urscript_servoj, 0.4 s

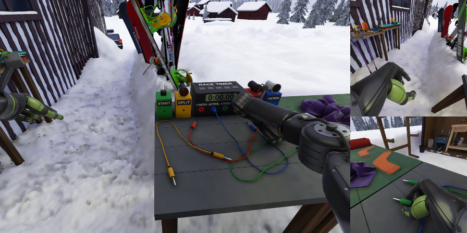R joints 90 28 -103 40 -124 108 -7, 593 -486 794, 31 -56 -77, -88 -47 -2, 12, tips 15 28 125, 15 66 125, 6 44 74, -10 40 66, -22 39 60. L joints 66 56 -36 105 49 -84 90, 588 309 949, 46 -46 -76, -71 -71 0, 17, tips 15 -24 124, 15 -69 126, 6 -43 75, -10 -40 66, -22 -39 60. Torso joints 228. Base. Camera 111 -10 1219, 84 -10 -54, -11 -99 0
servoj([1.5641, 0.4941, -1.8059, 0.6923, -2.1599, 1.8835, -0.1207]) # right
rq_move(223) # right
set_thumb([0.015, 0.028, 0.125]) # right
set_index([0.015, 0.066, 0.125]) # right
set_middle([0.006, 0.044, 0.074]) # right
set_ring([-0.010, 0.040, 0.066]) # right
set_little([-0.022, 0.039, 0.060]) # right
servoj([1.1464, 0.9702, -0.6349, 1.8282, 0.8599, -1.4597, 1.5773]) # left
rq_move(209) # left
set_thumb([0.015, -0.024, 0.124]) # left
set_index([0.015, -0.069, 0.126]) # left
set_middle([0.006, -0.043, 0.075]) # left
set_ring([-0.010, -0.040, 0.066]) # left
set_little([-0.022, -0.039, 0.060]) # left
set_torso([0.228])
set_base([0.000, 0.000, 0.0000])

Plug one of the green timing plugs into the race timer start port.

servoj([1.5511, 0.4867, -1.8068, 0.6739, -2.1593, 1.8695, -0.1230]) # right
rq_move(225) # right
set_thumb([0.015, 0.030, 0.125]) # right
set_index([0.015, 0.064, 0.126]) # right
set_little([-0.021, 0.039, 0.060]) # right
servoj([1.1478, 0.9665, -0.6370, 1.8237, 0.8580, -1.4596, 1.5757]) # left
rq_move(208) # left
set_thumb([0.015, -0.024, 0.125]) # left
set_index([0.015, -0.070, 0.125]) # left
set_middle([0.006, -0.044, 0.074]) # left
set_little([-0.021, -0.039, 0.059]) # left
set_base([0.000, 0.000, 0.0001])
